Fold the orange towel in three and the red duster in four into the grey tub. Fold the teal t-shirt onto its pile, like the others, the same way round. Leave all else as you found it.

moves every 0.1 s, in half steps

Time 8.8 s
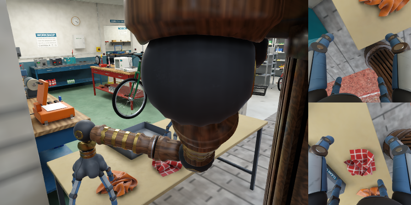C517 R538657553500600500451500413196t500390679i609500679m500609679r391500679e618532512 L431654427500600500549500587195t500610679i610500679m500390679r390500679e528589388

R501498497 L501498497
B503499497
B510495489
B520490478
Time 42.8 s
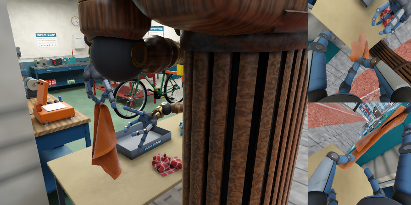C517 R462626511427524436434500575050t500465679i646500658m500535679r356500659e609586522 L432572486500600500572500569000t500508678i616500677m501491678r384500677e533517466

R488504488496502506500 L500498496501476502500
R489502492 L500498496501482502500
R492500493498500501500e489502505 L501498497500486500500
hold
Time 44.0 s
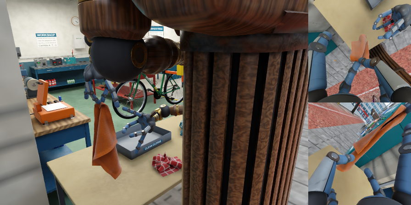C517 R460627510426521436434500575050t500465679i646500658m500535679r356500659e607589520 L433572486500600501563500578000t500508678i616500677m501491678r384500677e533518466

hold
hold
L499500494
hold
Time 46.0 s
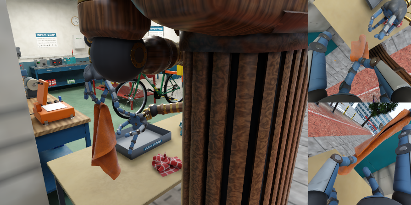C517 R452627509445519418417500556033t500475679i642500661m500527678r358500661e587587529 L432572486500600501563500578000t500508678i616500677m501491678r384500677e533518466

R480498486500476500500t500502500m500497501e426480530
R481498485501476502500t500510495i502500498m500486493r497500498e423478529
R481500485499476503500t500501500i503500497m500498500r496500496
R482500482498480501500t500505497i501500499m500492496r497500498
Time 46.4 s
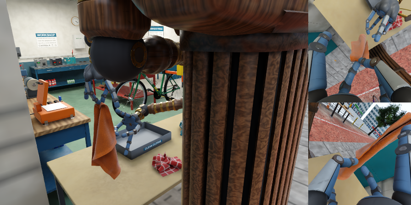C517 R449627506461517410408500540021t500480677i642500661m500520676r356500659e572583535 L433572486500600501563500578000t500508678i616500677m501491678r384500677e534518466

R487498478500486500500t500509495i499500501m500486493r504500503
R493496472t500497502i505500496m500504503r499500499
R501498466t500493504i505500496m500509505r498500498
R502500463m500512506r497500497
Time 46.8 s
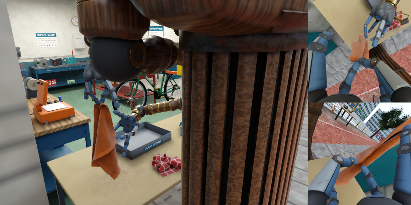C517 R448627500465517408407500536024t500478678i644500659m500521678r358500661e568584535 L432572486500600501563500578000t500508678i616500677m501491678r384500677e534518466

R499498467500500500500r495500496
R498498470r495500496e498502501
R498500472r497500497
R498498479r497500497
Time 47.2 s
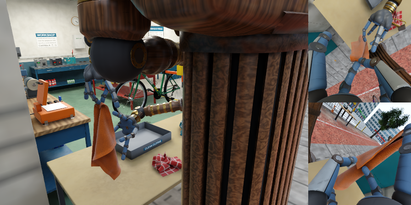C517 R447627494465517408406500535028t500476679i646500658m500524679r356500659e569585534 L432572486500600501563500578000t500508678i616500677m501491678r384500677e534518466

R501498484
R502498490r498500498
hold
hold
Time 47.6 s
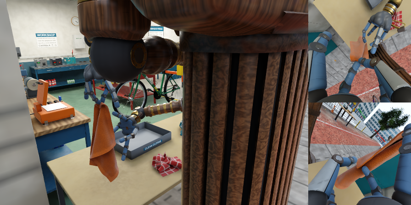C517 R447627493465517408407500536028t500476679i646500658m500524679r354500658e569585533 L433572486500600501563500578000t500508678i616500677m501491678r384500677e534518466

hold
hold
hold
hold
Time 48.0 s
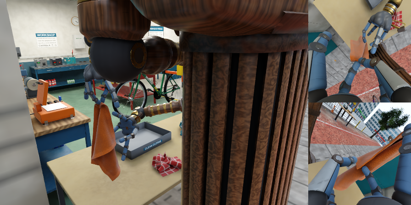C517 R447627493465517408407500535028t500476679i646500658m500524679r354500657e569585533 L432572486500600501563500578000t500508678i616500677m501491678r384500677e534518466

hold
hold
hold
hold
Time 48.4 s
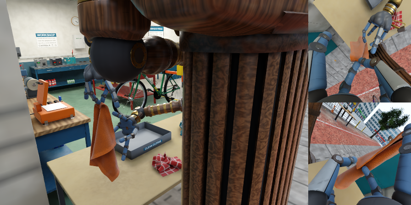C517 R447627493465517408407500535028t500476679i646500658m500524679r354500657e569585533 L433572486500600501563500578000t500508678i616500677m501491678r384500677e534518466

hold
hold
hold
hold
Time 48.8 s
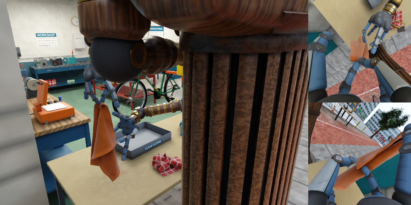C517 R447627493465517408407500535028t500476679i646500658m500524679r354500657e569585533 L432572486500600501563500578000t500508678i616500677m501491678r384500677e534518466

hold
hold
hold
hold
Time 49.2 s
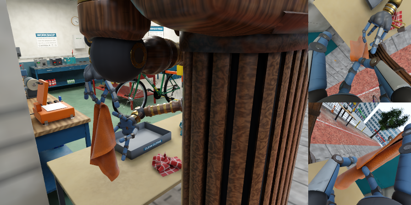C517 R447627493465517408407500535028t500476679i646500658m500524679r354500657e569585533 L432572486500600501563500578000t500508678i616500677m501491678r384500677e534518466

hold
hold
hold
hold
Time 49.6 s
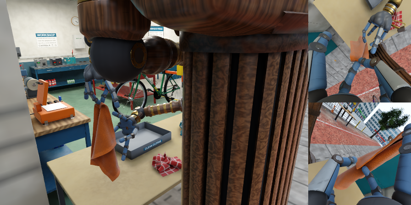C517 R447627493465517408407500535028t500476679i646500658m500524679r354500657e569585533 L432572486500600501563500578000t500508678i616500677m501491678r384500677e534518466

hold
hold
hold
hold
hold
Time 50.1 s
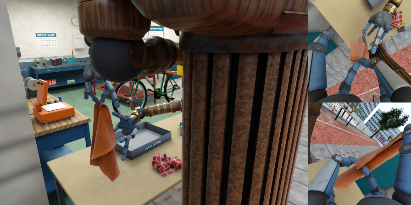C517 R447627493465517408407500535028t500476679i646500658m500524679r354500657e569585533 L432572486500600501563500578000t500508678i616500677m501491678r384500677e534518466

hold
hold
hold
hold
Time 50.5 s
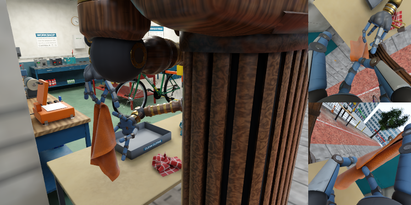C517 R447627493465517408407500535028t500476679i646500658m500524679r354500657e569585533 L432572486500600501563500578000t500508678i616500677m501491678r384500677e534518466

R501500488
R503500479
R506500475
R505502478
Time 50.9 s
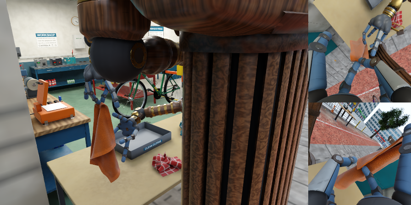C517 R448627489465517408407500536028t500476679i646500658m500524679r354500657e571587532 L432572486500600501563500578000t500508678i616500677m501491678r384500677e534518466

R504500485
hold
hold
hold
